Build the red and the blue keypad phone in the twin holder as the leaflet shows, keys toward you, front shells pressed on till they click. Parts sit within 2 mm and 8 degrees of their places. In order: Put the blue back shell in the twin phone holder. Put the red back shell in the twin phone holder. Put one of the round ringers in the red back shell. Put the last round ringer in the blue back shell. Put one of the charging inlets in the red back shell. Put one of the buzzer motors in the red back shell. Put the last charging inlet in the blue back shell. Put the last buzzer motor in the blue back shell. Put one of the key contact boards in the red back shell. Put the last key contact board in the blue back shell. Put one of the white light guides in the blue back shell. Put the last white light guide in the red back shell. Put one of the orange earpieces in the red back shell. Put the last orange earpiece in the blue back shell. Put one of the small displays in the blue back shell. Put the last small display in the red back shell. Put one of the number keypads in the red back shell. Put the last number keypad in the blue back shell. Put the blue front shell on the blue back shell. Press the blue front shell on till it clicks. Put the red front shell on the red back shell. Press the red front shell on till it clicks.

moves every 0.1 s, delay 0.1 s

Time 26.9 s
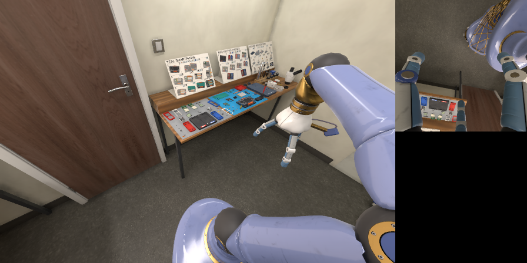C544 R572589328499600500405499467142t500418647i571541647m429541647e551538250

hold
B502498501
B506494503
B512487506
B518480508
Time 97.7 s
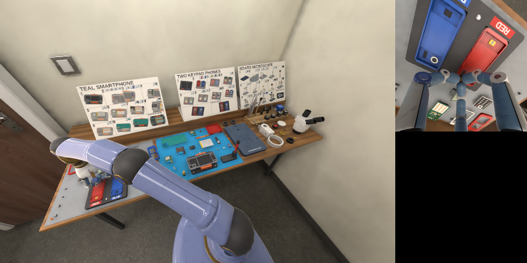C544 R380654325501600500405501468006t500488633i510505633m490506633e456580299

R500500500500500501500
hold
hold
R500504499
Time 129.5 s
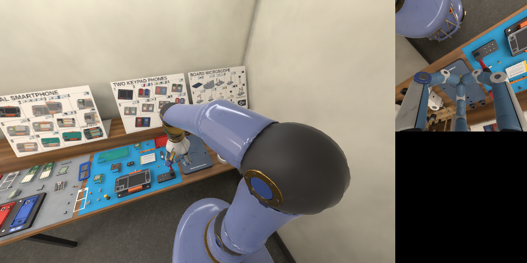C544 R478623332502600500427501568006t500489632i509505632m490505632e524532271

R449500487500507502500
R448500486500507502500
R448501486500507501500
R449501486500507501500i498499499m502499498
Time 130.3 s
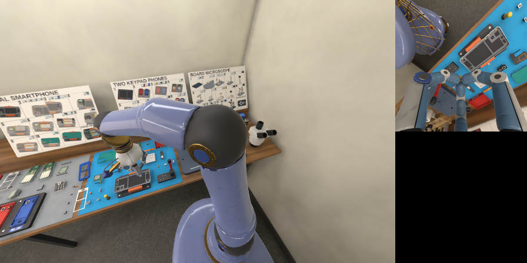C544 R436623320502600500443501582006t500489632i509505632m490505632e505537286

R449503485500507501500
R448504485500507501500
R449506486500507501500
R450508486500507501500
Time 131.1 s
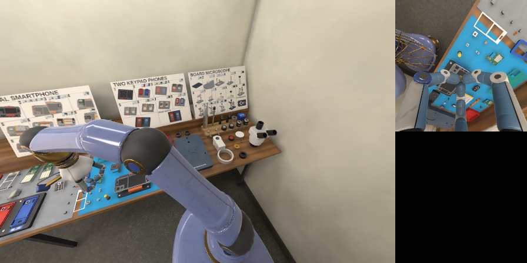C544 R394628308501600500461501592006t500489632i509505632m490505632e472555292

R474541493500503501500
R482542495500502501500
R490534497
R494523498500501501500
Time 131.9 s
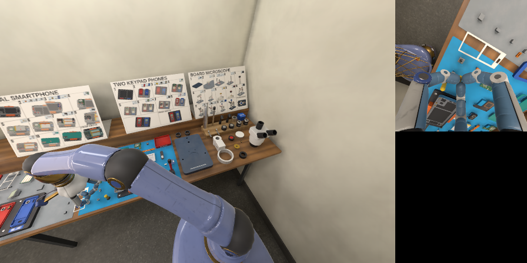C544 R381650305501600500467501594006t500489632i509505632m490505632e459570292

hold
B500503500
Rm502499499 B500509500
B500517500
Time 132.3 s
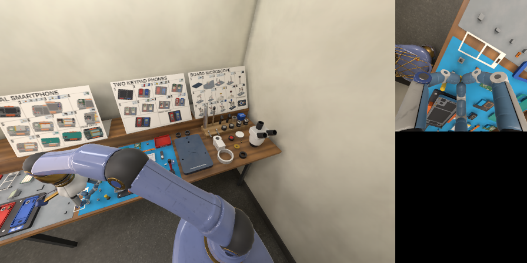C544 R381650305500600500467501594006t500489632i510505632m491506631e459570292

B500523500
B500529500
B500535500
B500540499
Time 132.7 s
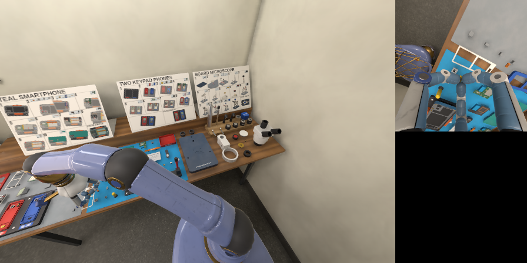C544 R381650305500600500467501594006t500489632i509505632m491506632e457570291

B500544499
B500546500
Ri497500498 B499548500
B499547500
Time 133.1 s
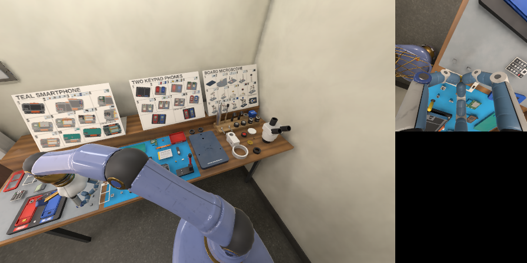C544 R381650305500600500467500594006t500489632i509505632m491506632e459570292

Rm502498498 B500548500
B500546500
B500543499
Ri498498499 B500540500
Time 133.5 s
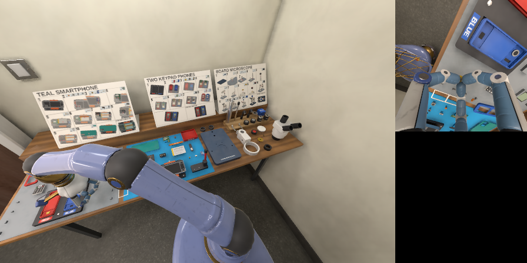C544 R381650305500600500467501594006t500489632i509506632m490505632e459570292

B500534500
B500529500
B500523500
B500516500
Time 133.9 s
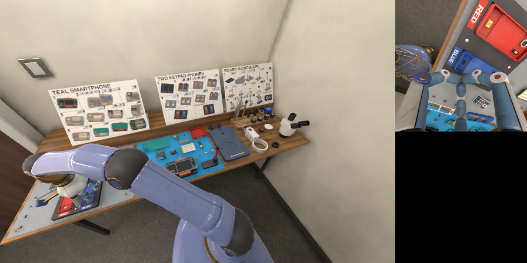C544 R381650305500600500467501594006t500489632i509506632m490505631e459570292

B500509500
hold
hold
hold
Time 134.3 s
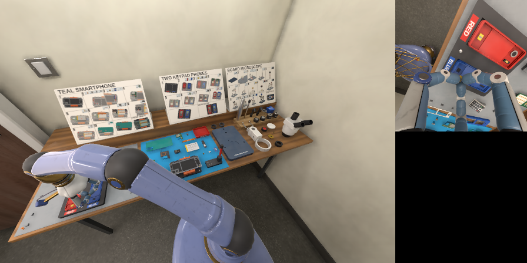C544 R381650305500600500467501594006t500489632i509506632m490505631e459570292

R501505500
R502510499
R502511499
R501508499
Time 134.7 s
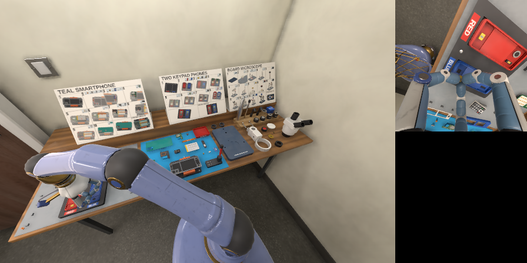C544 R381652305500600500467501594006t500489632i509506632m490505631e459570292

R500505500
R500502500
hold
hold
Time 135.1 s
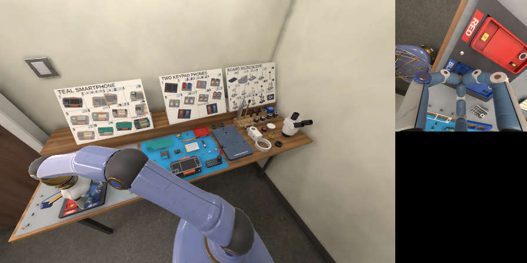C544 R381655304500600500467500594006t500489632i509506632m490505631e459571292

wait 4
R501504499
R501508499
R501507499499500500500
hold
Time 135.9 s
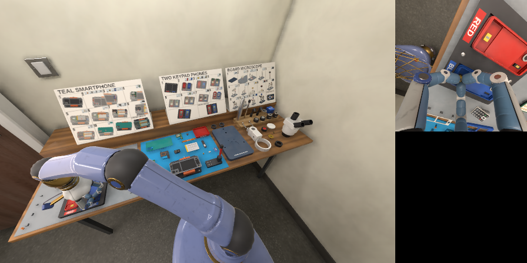C544 R382657304500600499467501594006t500489632i509506632m490505631e458571292

hold
hold
R500499501
hold
R501500501
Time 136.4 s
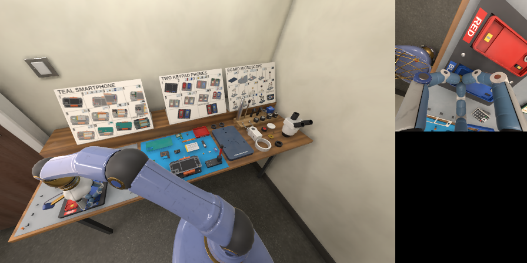C544 R382657304500600499467501594006t500489632i509506632m490505631e458571293

hold
Ri498497498m502499499
hold
Ri499498498m501499499
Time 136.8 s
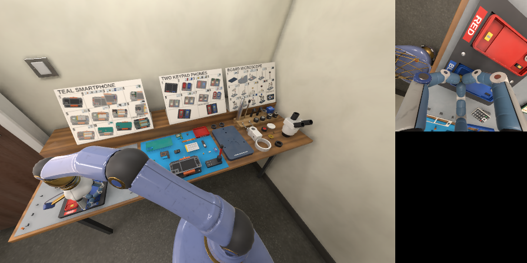C544 R382657304500600499467501594006t500489632i509505632m490505632e459571293

Rt500501500i499500500m501500500
Rt500499500i500501500m499500500
Rt500498500i501502500m499501500
Rt500497500i502502500m498501500
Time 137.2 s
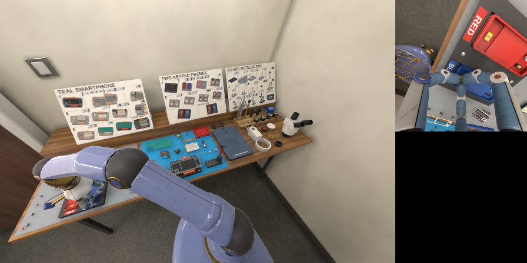C544 R382657304500600499467501594006t500488632i509505632m490505632e459571293

Rt500497500i504502500m497502500
Rt500497501m497502501
Ri503501501
R500499500
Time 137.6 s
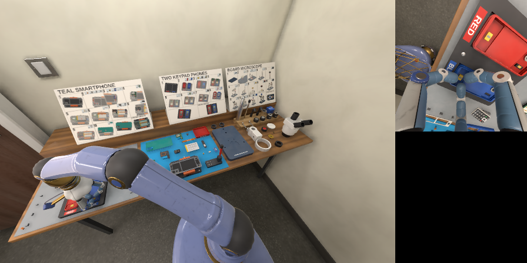C544 R382657304500600499467501594014t500485632i513507632m487507632e459571293

R500496500
R500492500
R500488500501500500500
R500487500
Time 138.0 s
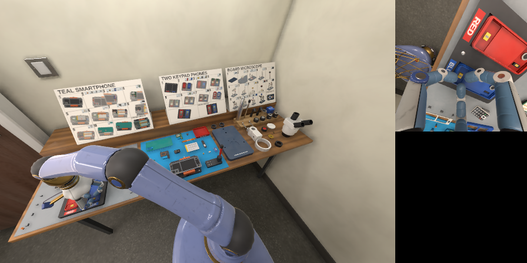C544 R382655304500600499467501594015t500484633i514508633m487508632e459571293

R500491500
hold
hold
hold
R503501499499504497500
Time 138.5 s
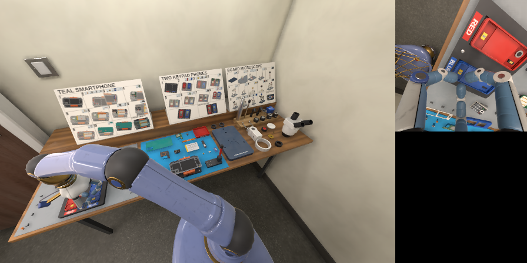C544 R382652304500600500467500594015t500484633i514508633m487508632e459570292

R505501498498508494500
R506501498497510493500
R507501497496511492500
R507502496496512491500
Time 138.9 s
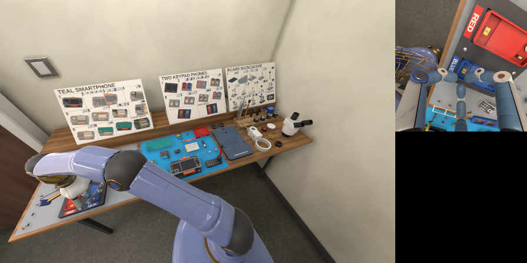C544 R384652304508600496478506597015t500484633i514508633m487508632e458572292

R507505496497511491500
R505509498498508493500
R503511499499505496500
R502509499
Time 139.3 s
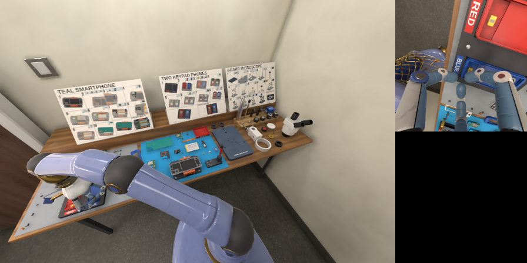C544 R387655302518598490492511599015t500484633i514508633m487508632e454579293

R501504499
R499501500500500500500
R498500500
R498500499
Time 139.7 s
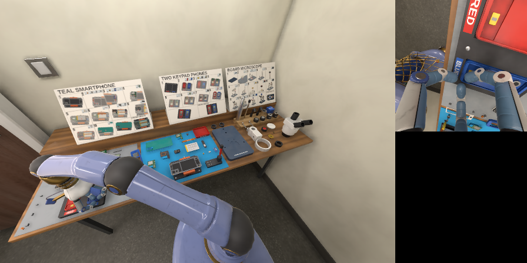C544 R387657302519598490494512599015t500484633i514508633m487508632e453580293

hold
R499501500
hold
R500500500
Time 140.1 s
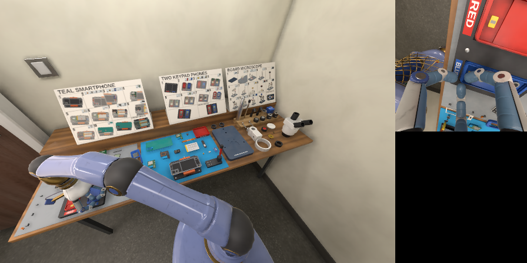C544 R386657302519598490494512599015t500484633i513508632m487508632e453581293

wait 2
R500499500
hold
R500498500502500502500
R501496500503500505500
R502495499504500508500
R501495500504500509500
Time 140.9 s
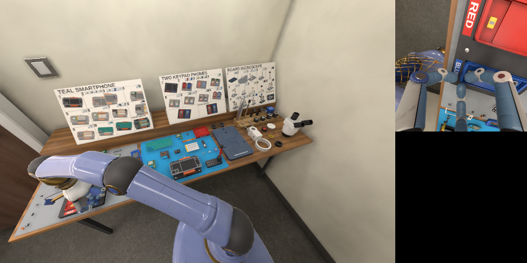C544 R386656302516598492493509599015t500484633i514508633m487508632e454577292

R501493499505500510500
R500492501505500509500
R493491505503500506500
R486494509
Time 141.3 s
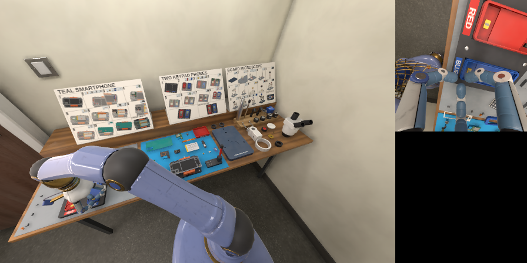C544 R386654302502600499493501600015t500484633i514508633m487508632e461567290

R488497507
hold
hold
hold
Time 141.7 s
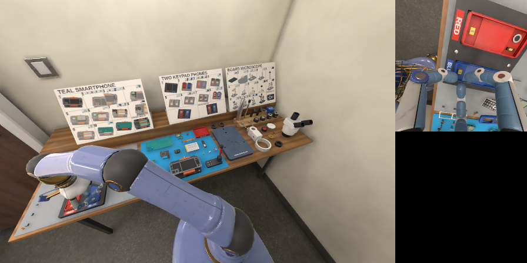C544 R382652304500600499493501600015t500484633i514508633m487508632e459569290

R500494500
R500488500
R500487500
R500490500
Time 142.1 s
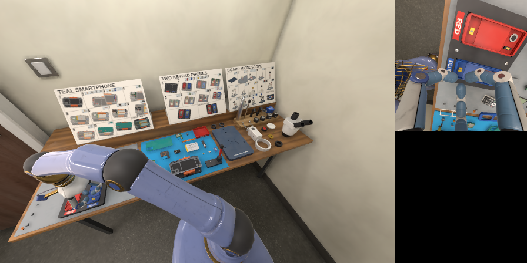C544 R382649304500600499493501600015t500484633i514508633m487508632e459569290

R500494500
hold
hold
hold
B500497500
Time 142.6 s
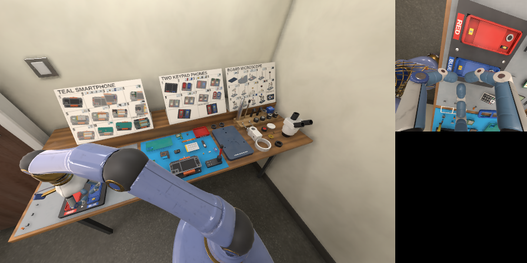C544 R382647304500600499493501600015t500484633i514508633m487508632e460568290

B500489500
R501499501 B500477500
B500464500
B500454500
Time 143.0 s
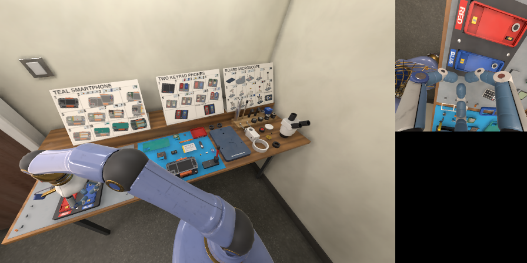C544 R382647304500600499493501600015t500484633i514508633m487508632e458568290

B501445500
B501440499
B500436500
B500435500
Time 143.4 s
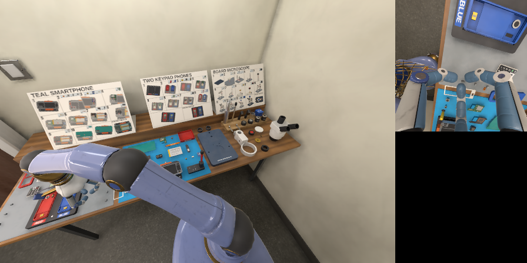C544 R382647304500600499493501600015t500484633i514508633m487508632e457568289

B501438500
B501442500
B500449499
B500458500
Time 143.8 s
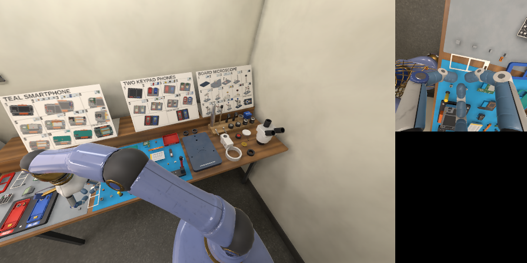C544 R382647304500600499493501600015t500484633i514508633m487508632e457568289

B500470500
B500484500
hold
hold
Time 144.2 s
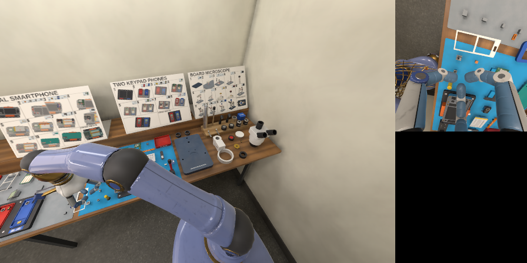C544 R382647304500600499493501600015t500484633i514508633m487508632e459568290

hold
hold
hold
hold
R504486502t500495500i504502500m496502500
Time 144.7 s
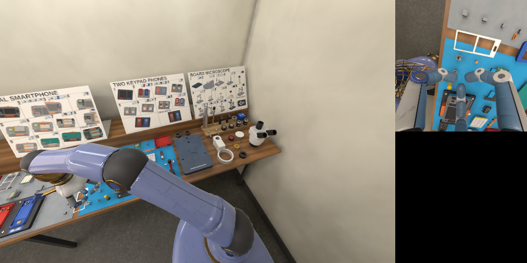C544 R382647304500600499493501600015t500484633i514508633m487508632e460568290

R508472504t500490500i509505500m491505500
R517461508499501501500t500485500i513508500m486508500
R525458513t500485504i515509506m484509506
R536464518498502500500t500485511i515509512m484510513
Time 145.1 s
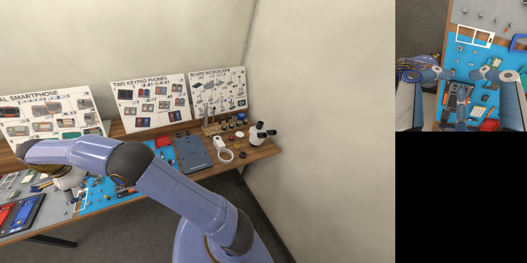C544 R387635307499600499494501600039t500472633i523513633m477513633e465563290

R544476521497502500500t500483513i514508512m484509513
R549484524497502500500t500482509i516509508m484509508
R551489525497502500500t500484503i516509503m485509503
R552494526497502500500t500484500i517510501m484509500
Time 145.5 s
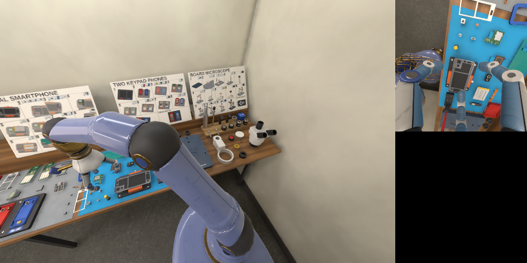C544 R405625316498600496496504600083t500451647i542524646m457525647e480550292

R552496526497502500500t500484500i514508500m487508500
R552498526497502500500
R552499526497502500500t500494500
R551500526497502500500
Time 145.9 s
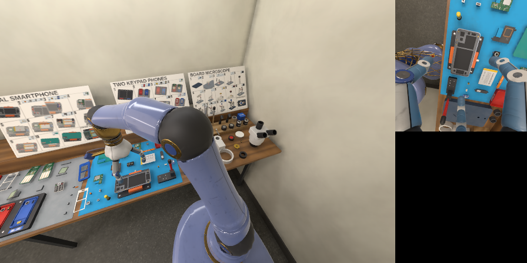C544 R426624327496600492499508600118t500433647i558533647m442534647e495541292

R551500526497502500500
R551500525497503500500
R551499525497503500500
R551499525497502500500
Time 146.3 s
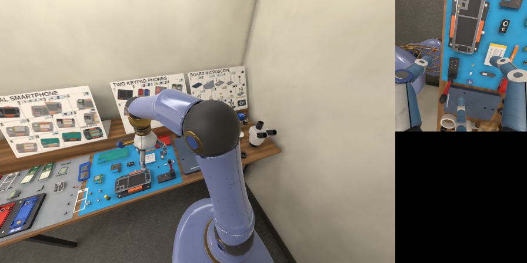C544 R448624338494599488502513599119t500432647i559534647m442534647e506538291

R551500525498502500500
R551500525498502500500
R550500525497502500500
R551500526497502500500
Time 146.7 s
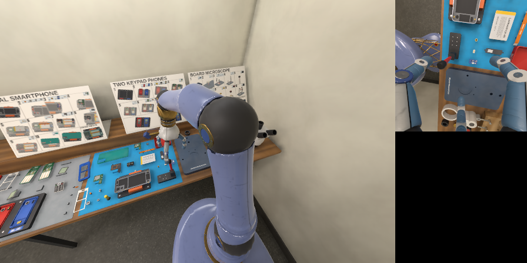C544 R469624349492598484505516599119t500432647i559534647m442534647e512536292

R551500525497502500500
R552500525497502500500
R550500525497502500500
R551500526498502500500
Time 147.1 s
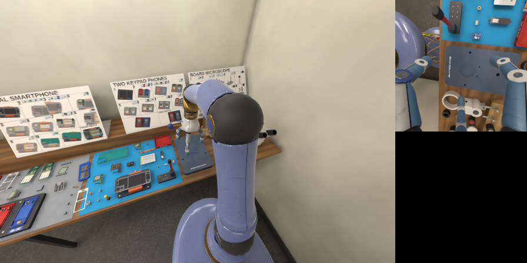C544 R491624360491598480508520598119t500432647i559534647m442534647e516537296

R551501526498502500500
R550501525497502500500
R550501525497502500500
R551502525498503500500
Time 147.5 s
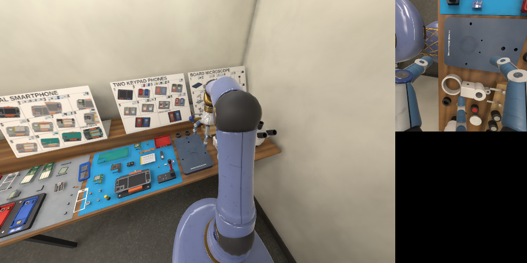C544 R512624370489597476510525596119t500432647i559534647m442534647e520540306

R552503525498503500500
R550506525497502500500
R549509525497502500500
R548514524498502500500
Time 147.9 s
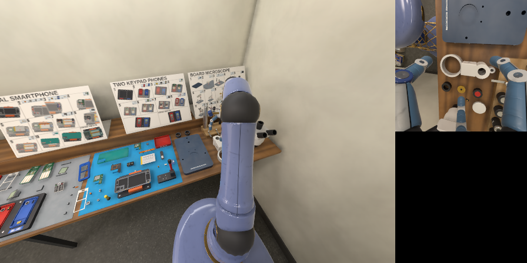C544 R533626381487595473513529595119t500432647i559534647m442534647e526548319

R546521522498502500500
R537533519
R527541514499501500500
R516537508
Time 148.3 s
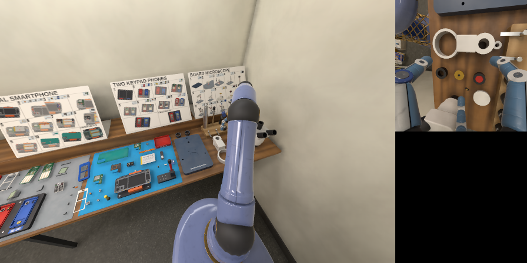C544 R551636390486594470515532593119t500432647i559534647m442534647e534560332

R509529505
R503516502
hold
hold
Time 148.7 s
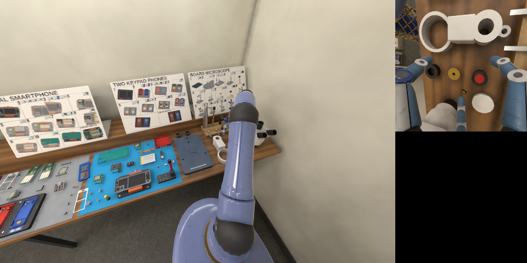C544 R555647392486594470516533593119t500432647i559534647m442534647e537567337

hold
R504504500
R508509499
R509513499
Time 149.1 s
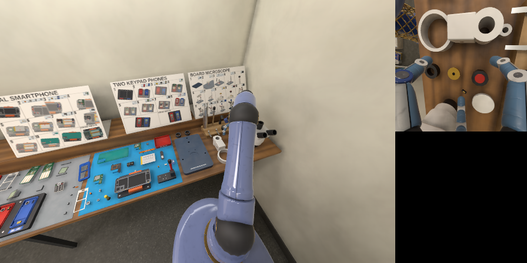C544 R556648392486594470516532593119t500432647i559534647m442534647e538566337

R507514499
R505513499
R503511499
R501507500
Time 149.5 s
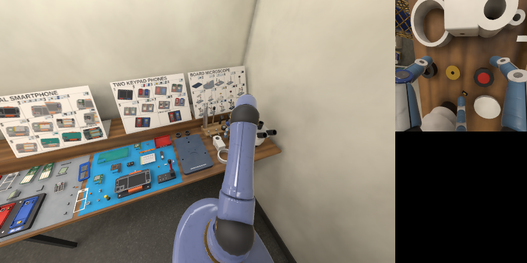C544 R558653391486594470516532593119t500432647i559534647m442534647e539569338

hold
hold
R499501499
R498501499
R496501500
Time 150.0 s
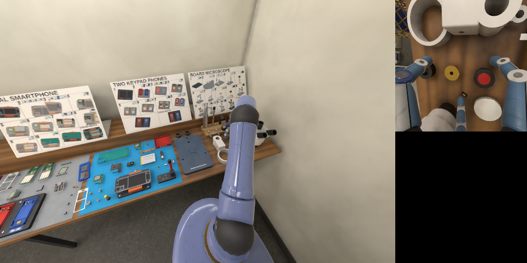C544 R558654391486594470516532593120t500432647i559534647m441534647e539569339

R493501502
R492501502m501500500
R493501502m502500500
R495501501
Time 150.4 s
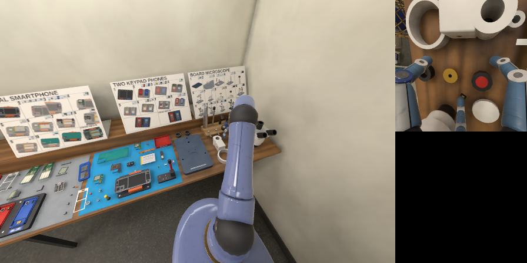C544 R556655392487594470516532593121t500432647i559534647m439534646e538569339

Rm503500500
hold
Rm504500501
hold
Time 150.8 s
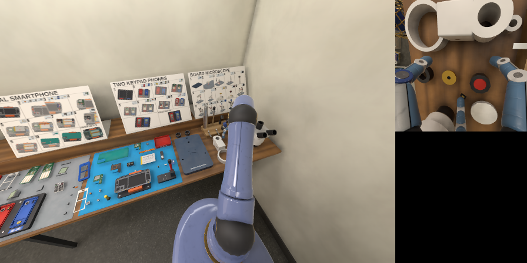C544 R555655392486594470516532593121t500432647i559534647m440534646e537569339

Rm504500501
R500501498
R499502497
R497502498m504500501
R495502501
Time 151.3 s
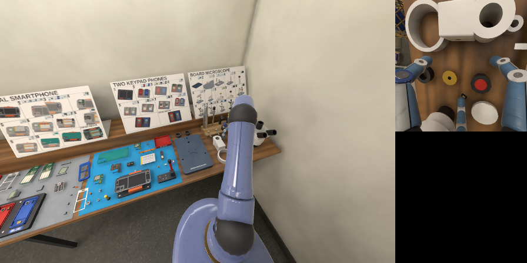C544 R555655392487595471516531594121t500432647i559534647m440535646e537568338

R494502502m505498502
R494502503m506499502
R494502503
R494502502m508500502
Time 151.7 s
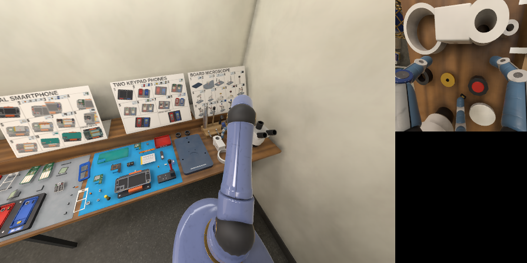C544 R553655393487595470516532593121t500432647i559534647m439533646e536568339

R495502501
hold
Rm508501501
hold
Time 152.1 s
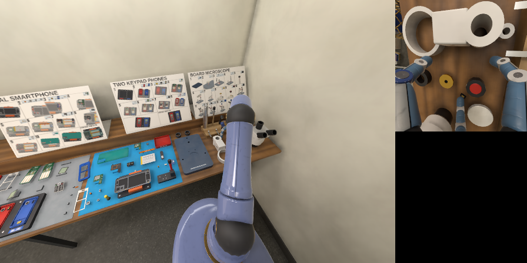C544 R552655393487595470517531593120t500432647i559534647m439533647e536569339

R500502500m509501501
R502501499500500502500
R503499499502501504500
R504497499506503507500m506501500
